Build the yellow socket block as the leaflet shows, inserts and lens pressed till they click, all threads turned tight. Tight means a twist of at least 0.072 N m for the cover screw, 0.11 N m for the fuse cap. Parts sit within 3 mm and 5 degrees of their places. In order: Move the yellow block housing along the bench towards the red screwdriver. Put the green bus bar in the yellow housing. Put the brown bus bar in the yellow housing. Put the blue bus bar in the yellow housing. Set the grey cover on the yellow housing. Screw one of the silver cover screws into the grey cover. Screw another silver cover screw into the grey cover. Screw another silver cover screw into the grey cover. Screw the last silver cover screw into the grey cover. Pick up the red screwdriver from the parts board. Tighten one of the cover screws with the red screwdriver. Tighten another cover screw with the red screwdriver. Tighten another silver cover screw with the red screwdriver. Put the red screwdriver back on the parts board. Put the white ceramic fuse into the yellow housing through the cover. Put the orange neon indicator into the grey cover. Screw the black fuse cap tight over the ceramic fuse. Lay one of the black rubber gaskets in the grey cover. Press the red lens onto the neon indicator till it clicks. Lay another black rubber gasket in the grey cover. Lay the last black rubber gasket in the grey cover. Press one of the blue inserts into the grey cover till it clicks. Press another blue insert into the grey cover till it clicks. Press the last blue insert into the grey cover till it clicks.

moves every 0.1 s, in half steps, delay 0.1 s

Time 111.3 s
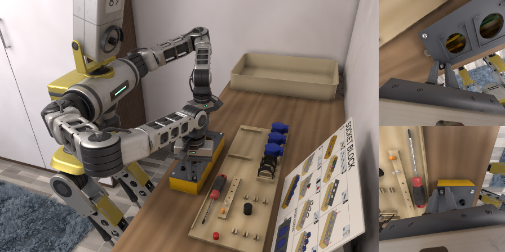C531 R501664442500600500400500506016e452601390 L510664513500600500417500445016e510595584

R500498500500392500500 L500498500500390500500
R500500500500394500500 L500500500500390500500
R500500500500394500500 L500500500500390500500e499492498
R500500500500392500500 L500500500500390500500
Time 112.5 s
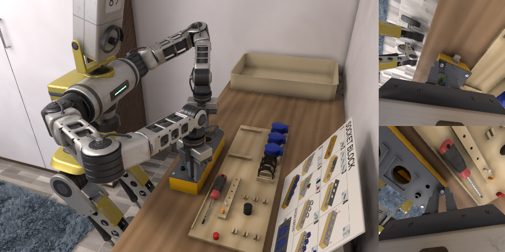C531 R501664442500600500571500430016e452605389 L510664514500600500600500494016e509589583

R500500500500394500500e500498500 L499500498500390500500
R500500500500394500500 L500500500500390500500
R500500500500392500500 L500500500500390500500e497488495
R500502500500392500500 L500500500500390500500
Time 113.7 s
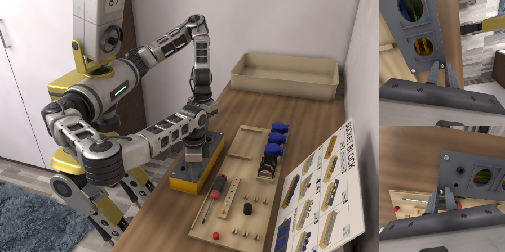C531 R501664442500600500493500600016e452606389 L510664513500600500424500565016e507581580

L500502500500478500500
hold
R500500500500500500500
hold
hold
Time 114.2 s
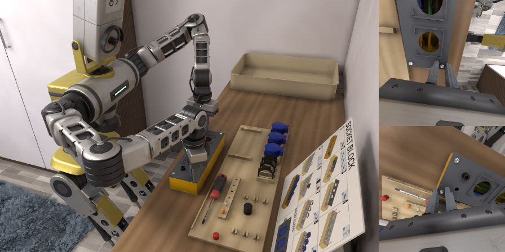C531 R501665442500600500475500597016e452607389 L510665513500600500413500549016e507581580

hold
R499498498500500500484 L498498501500500500484
hold
hold
hold
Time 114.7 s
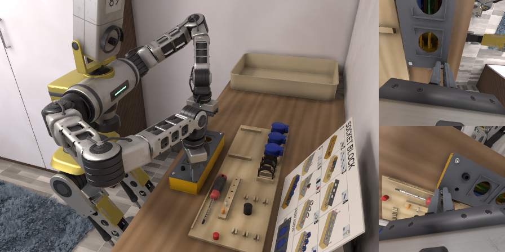C531 R501665442500600500475500597008e452607389 L509665514500600500413500549008e507581580

R500498500500508500500 L501498502500508500500
R500498500500546500500 L501498502500546500500
R500498500500586500500 L500498500500586500500
R499498498500602500500e500492500 L500498500500606500500e502508503
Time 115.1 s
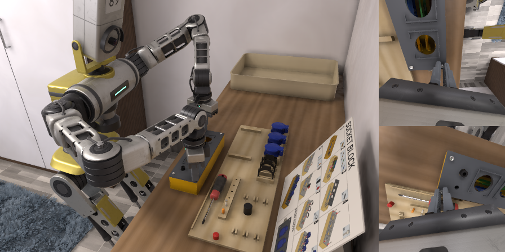C531 R501665442500600500499500600008e452607389 L509665514500600500427500569008e507581580

R499498498500606500500 L500498500500610500500
R500498500500606500500 L500498500500610500500
R500498500500606500500 L500498500499610498500
R500498500500608500500 L500498500499610498500e501508506
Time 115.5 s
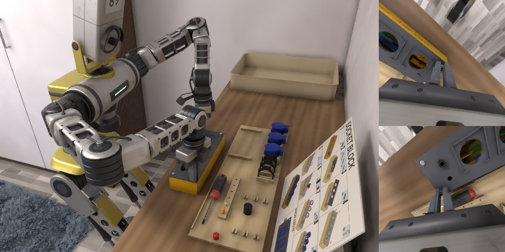C531 R501665442500600500571500571008e452606389 L509665514500600500501500600008e508584581

R500498500500608500500 L500498500500610500500
R500498500500606500500 L500498500500610500500
R500498500500606500500e501490502 L500498500500610500500e501508506
R498498501500606500500 L500498500500610500500
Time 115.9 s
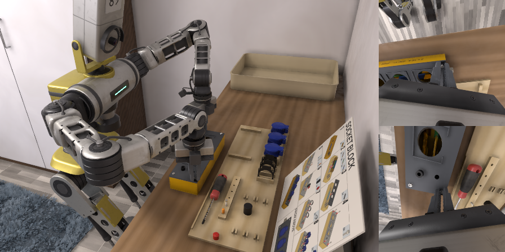C531 R501665442500600500600500498008e452606389 L510665514500600500575500566008e508587582

R498498501500608500500 L498498501500610500500
R498498501500608500500 L498498501500610500500e500506504
R500498500500606500500 L500498500500612500500
R500498500500606500500 L499498498500612500500
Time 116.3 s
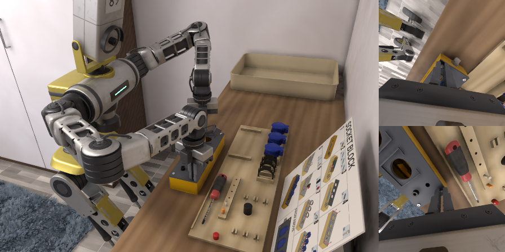C531 R501665442500600500567500426008e452605389 L509665514500600500599500489008e509589583

R500498500500608500500 L500498500498610501500e499504503
R500498500500608500500e502488503 L500498500498610501500
R500498500500606500500 L500498500500610500500
R500498500500606500500 L500498500500610500500
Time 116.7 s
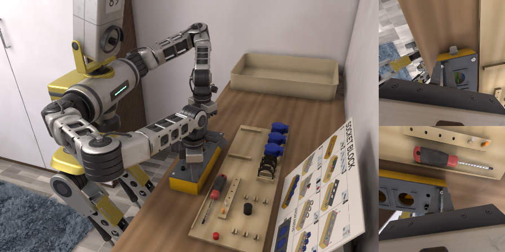C531 R501665442500600500493500400008e452604390 L509665514500600500558500419008e509590583

R500498500500606500500 L500498500500610500500
R500498500500608500500 L500498500500610500500e501504502
R500498500500608500500 L500498500500610500500
R500498500500606500500 L498498501500610500500
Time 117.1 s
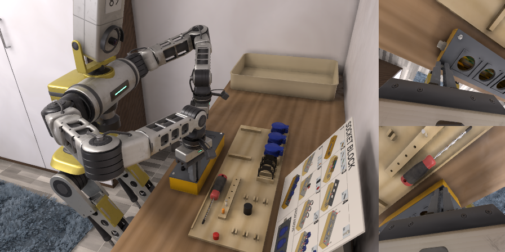C531 R501665442500600500423500436008e452603390 L510665513500600500479500402008e509592584

R500498500500606500500 L498498501500610500500e500506504
R499498498500608500500 L500498500500610500500
R499498498500600500500e498486501 L500498500500602500500
R500498500500562500500 L499498503500564500500
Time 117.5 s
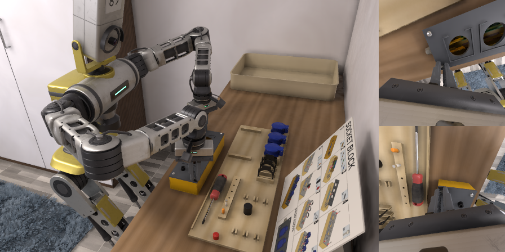C531 R501665442500600500401500511008e452603390 L509665513500600500414500449008e510594584

R500498500500522500510 L499498503500524500510
R499498498500504500508 L500498500500504500508
L500498500
hold
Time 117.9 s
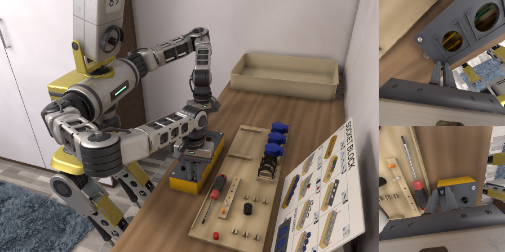C531 R501664442500600500404500530016e452601390 L509665514500600500406500466008e510595584

hold
hold
R500500500500492500500 L500500500500492500500
R500496500500454500500 L500496500500454500500e498488497
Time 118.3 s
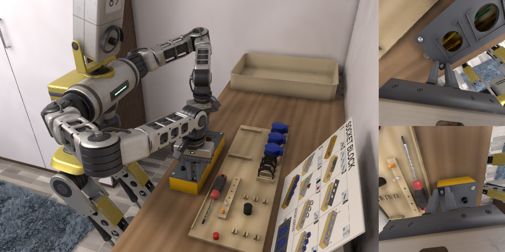C531 R501664442500600500404500529016e452601390 L510665514500600500406500465016e510595584

R500494500500414500500 L500494500500412500500
R500496500499398498500 L500496500500394500500
R500500500499394498500 L500500500500390500500
R498500501500392500500 L500500500500390500500e498490497
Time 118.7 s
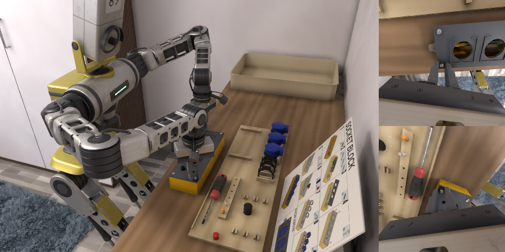C531 R501664442501600500406501467016e451602390 L510664514500600500446500416016e509593584

R500500500500392500500 L500500500500390500500
R500500500500394500500 L500500500500390500500
R500500500500394500500 L498500501500390500500e498490497
R500500500500394500500 L500500500500390500500
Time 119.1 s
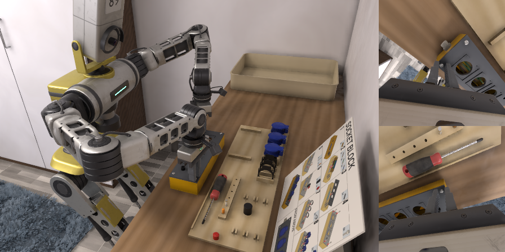C531 R501664442500600500459500409016e451604389 L510664514500600500526500403016e509592584

R500500500500394500500e500496500 L500498500500390500500
R500500500500392500500 L500500500500390500500
R500498500499392498500 L500500500500390500500e498488497
R500500500500394500500 L500500500500390500500
